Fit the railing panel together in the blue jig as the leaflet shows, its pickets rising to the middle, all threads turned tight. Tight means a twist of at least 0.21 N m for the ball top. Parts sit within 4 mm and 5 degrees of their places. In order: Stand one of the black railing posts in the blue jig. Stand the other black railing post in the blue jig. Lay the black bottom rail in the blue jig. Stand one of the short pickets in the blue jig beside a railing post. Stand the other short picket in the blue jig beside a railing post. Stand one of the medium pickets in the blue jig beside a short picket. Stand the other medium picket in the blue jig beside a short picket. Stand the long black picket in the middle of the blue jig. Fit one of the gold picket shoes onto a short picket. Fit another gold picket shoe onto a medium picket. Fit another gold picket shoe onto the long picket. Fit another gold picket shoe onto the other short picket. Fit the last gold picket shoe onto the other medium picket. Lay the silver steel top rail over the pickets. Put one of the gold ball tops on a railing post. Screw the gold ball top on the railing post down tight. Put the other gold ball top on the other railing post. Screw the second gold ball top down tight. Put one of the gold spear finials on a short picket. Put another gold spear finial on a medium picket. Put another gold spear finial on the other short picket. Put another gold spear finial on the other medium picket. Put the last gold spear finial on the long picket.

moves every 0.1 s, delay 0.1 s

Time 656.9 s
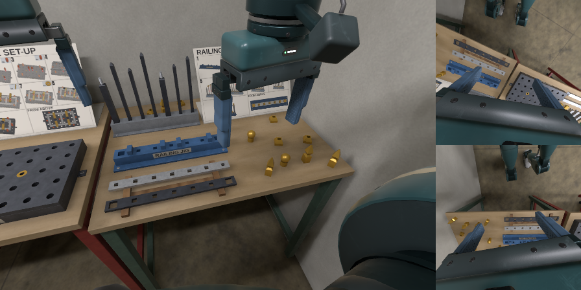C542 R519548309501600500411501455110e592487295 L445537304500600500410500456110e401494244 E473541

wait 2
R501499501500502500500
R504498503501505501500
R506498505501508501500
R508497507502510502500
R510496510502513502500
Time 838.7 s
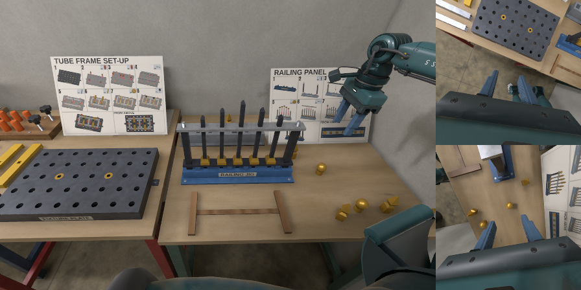C542 R593596368494600499497501600054e619536297 L409563288494594534598500518043e373521206 E479542

R501551500501500497500
R501549499500500497500
R501542499500500497500
R500532500501500498500
R501520500501500498500
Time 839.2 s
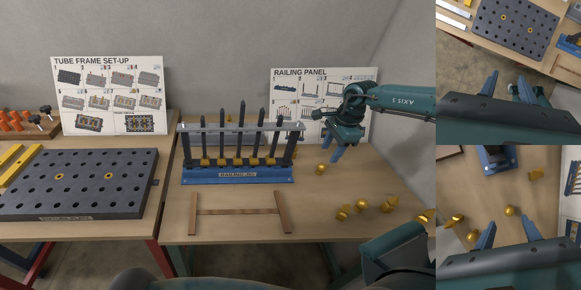C542 R593622367500600499496502600054e615540301 L409563288494594534598500518043e373521206 E479542

R500508500500500499500
hold
hold
hold
R500510500
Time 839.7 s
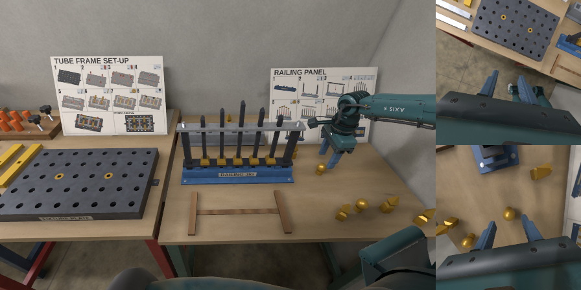C542 R594628367502600499496501600054e614541303 L409563288494594534598500518043e373521206 E479542

R500520501
R501524501501500500500
R500523501
R500521500
R500518500
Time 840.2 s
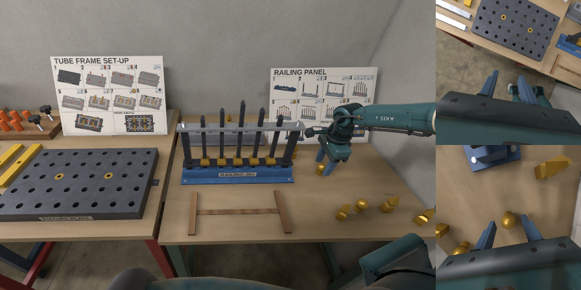C542 R594638368501600500496500600054e612544306 L409563288494594534598500518043e373521206 E479542

R500510500
hold
hold
R500500500500500500460
R500500500500500500460
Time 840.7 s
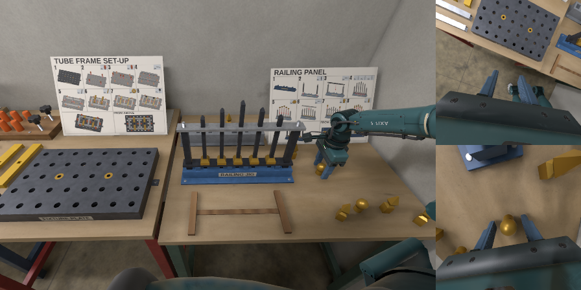C542 R594642368501600500496500600054e610545307 L409563288494594534598500518043e373521206 E479542

R500500500500500500460
R500500500500500500460
R500500500500500500467
hold
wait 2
R500487500
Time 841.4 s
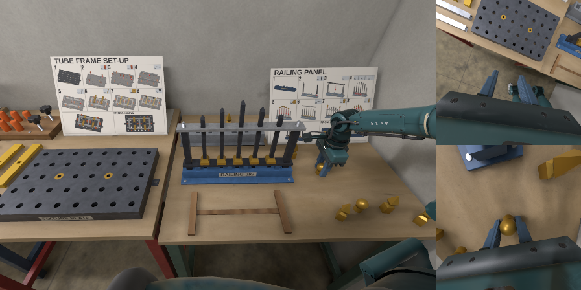C542 R594642367501600500496500600030e610545307 L409563288494594534598500518043e373521206 E479542

R501474500
R500465500
R500462501
R500458508
R499456514
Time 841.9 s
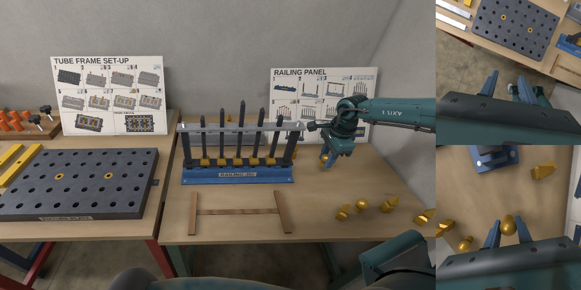C542 R594628368501600500496500600030e614542303 L409563288494594534598500518043e373521206 E479542

R494458522e489486512
R488461525e484487518
R483458518e487488514
R480454507e493488507
R479450502500500500500e495485503
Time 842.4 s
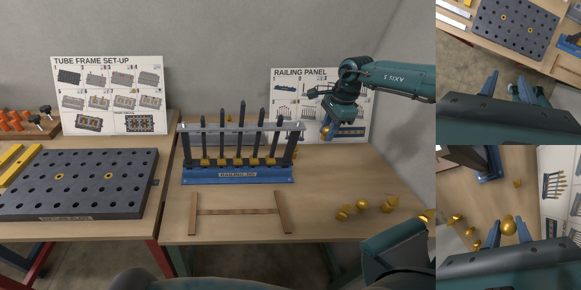C542 R589606378502600499497501600030e610536307 L409563288494594534598500518043e373521206 E479542

R478451499e495484502
R472456495
R467463489
R462476483
R460489480
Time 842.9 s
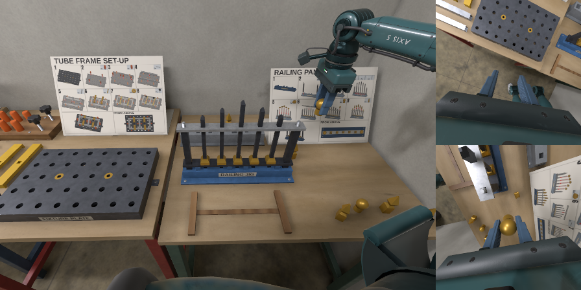C542 R576582376502600500497500600030e607528308 L409563288494594534598500518043e373521206 E479542

R467499482
R477504486
R488504492
R496501497
hold
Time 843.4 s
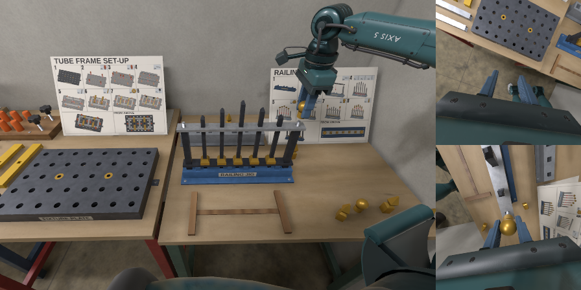C542 R561581368502600500497500600030e607527309 L409563288494594534598500518043e373521206 E479542

hold
hold
R500502500
R500504500
R500505500
R499505500
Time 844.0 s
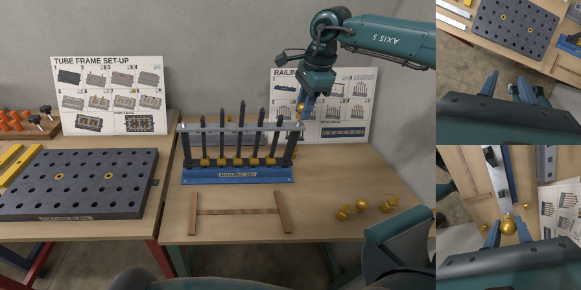C542 R560582368502600500497500600030e607528309 L409563288494594534598500518043e373521206 E479542

R499505500500500499500
R500505500
R500505500
R500505500
R500505500
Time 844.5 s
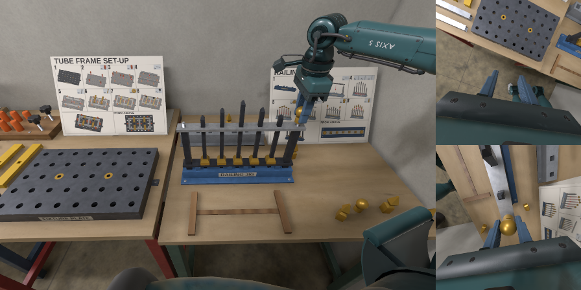C542 R560585368503600500497500600030e606528309 L409563288494594534598500518043e373521206 E479542

R500505500
R500505499e500499500
R500504499e500499500
R500499500e500501500
hold
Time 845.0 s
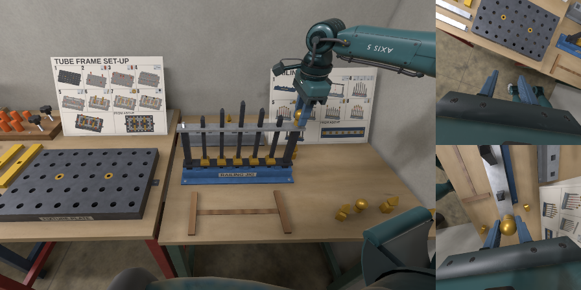C542 R560587368503600500497500600030e607529310 L409563288494594534598500518043e373521206 E479542

hold
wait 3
R500499500500500500504
hold
R500499500500509500500
R500499500500529500500
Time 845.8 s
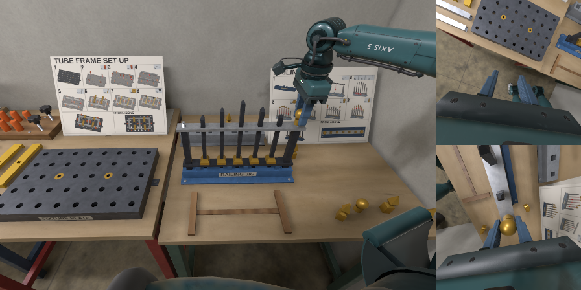C542 R560587368503600500498500600031e607529309 L409563288494594534598500518043e373521206 E479542

R500499500500545500500
R500499500501550500500
R500499500501551500500
R500499500501551500500e500496499
R500499500501551500500
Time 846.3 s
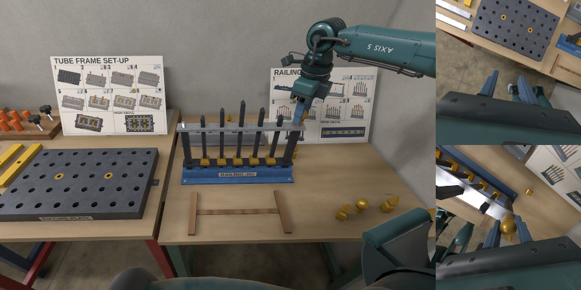C542 R560587368502600499573499569031e607529309 L409563288494594534598500518043e373521206 E479542

R500499500501551499500
R500499500501551499500
R500499500501551499500
R500499500501552499500
R500499500500551500500e499496500
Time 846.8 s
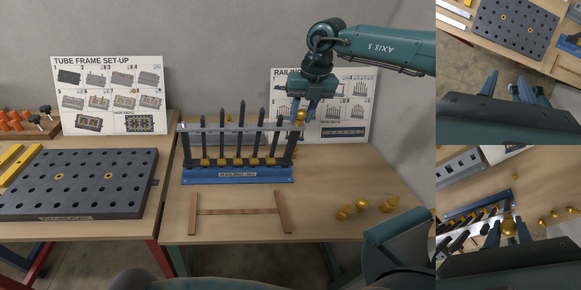C542 R560587368502600500598498481031e607529309 L409563288494594534598500518043e373521206 E479542

R500499500500551500500
R500499500500551499500
R500499500500551499500
R500499500501551500500
R500499500501551500500e499496500
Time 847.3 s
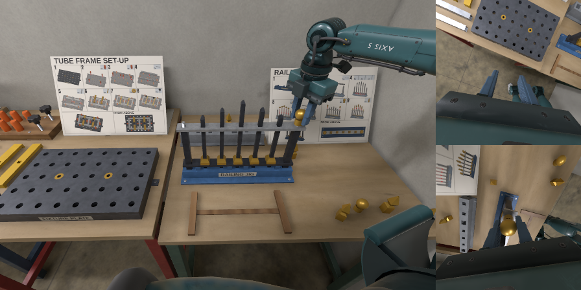C542 R560587368502600500542499409031e606528309 L409563288494594534598500518043e373521206 E479542

R500499500500551500500
R500499500501551500500
R500499500501551500500
R500499501501542500500
R500499501501522500500
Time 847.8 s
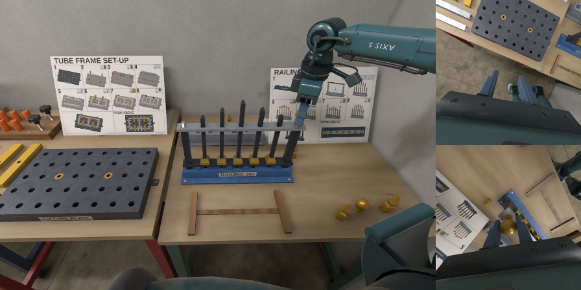C542 R560587368502600500453500412031e606527309 L409563288494594534598500518043e373521206 E479542

hold
hold
R500499500500500499510
hold
R500500500
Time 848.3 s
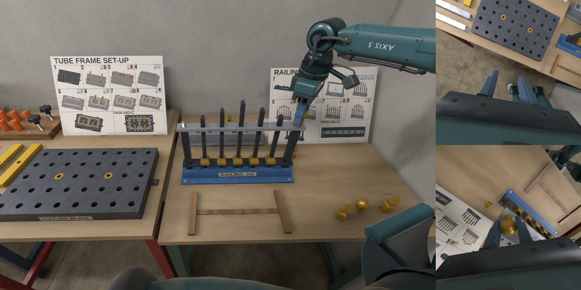C542 R560587368502600499443501418035e606527309 L409563288494594534598500518043e373521206 E479542

hold
R500501500500497500500
R500501500500480500500e500499500
R500500500500461500500
R500500500500450500500
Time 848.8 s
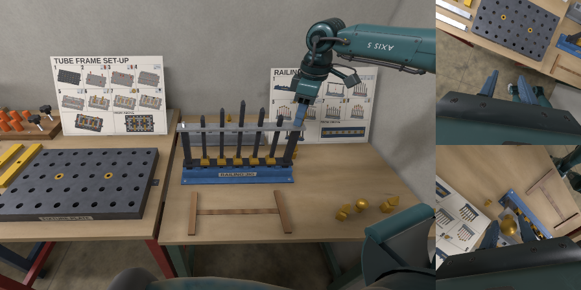C542 R560587368503600500460501408041e606527309 L409563288494594534598500518043e373521206 E479542

R500500499499448500500e500500500
R500500500499447500500
R500500500500447500500
R500500500500448500500
R500500500499447500500e500500500
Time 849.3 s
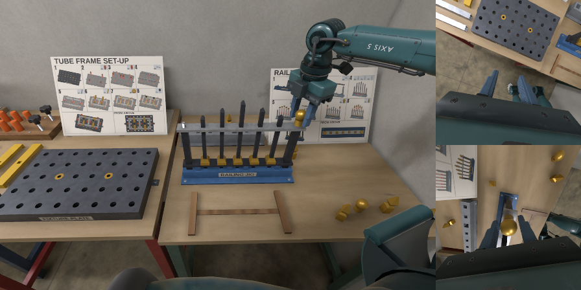C542 R560587368503600500553499415041e606528309 L409563288494594534598500518043e373521206 E479542

R500500500499447500500
R500500500500447500500
R501500500500447500500
R501500500499448500500e500498499
R500500500499448500500
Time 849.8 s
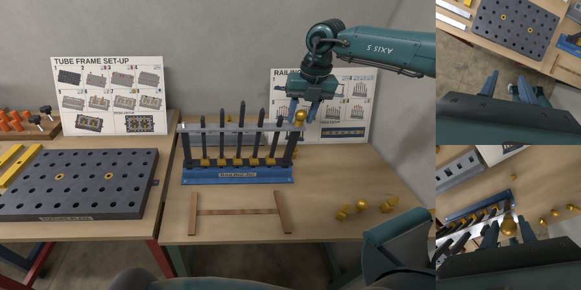C542 R560587368503600500600497496041e607529309 L409564288494594534598500518043e373521206 E479542

R499499500499447500500
R500500500499447500500
R501500500500447501500
R500500500500447501500
R500500500499447500500e500500500
